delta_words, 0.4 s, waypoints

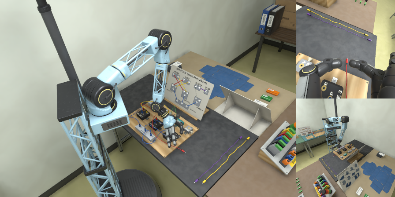R 97 1250 1001, 54 71 -45, -52 -14 -85, 17, tips 0 -21 158, 30 125 157, 0 19 160, -30 123 158. Camera 1393, -7 66 75, 99 11 0

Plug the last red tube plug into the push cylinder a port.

R right 36 down 62 near 66 tipnear 4 cw 24 tipright 3 close 1t500500500i500500500m500500500r500501499
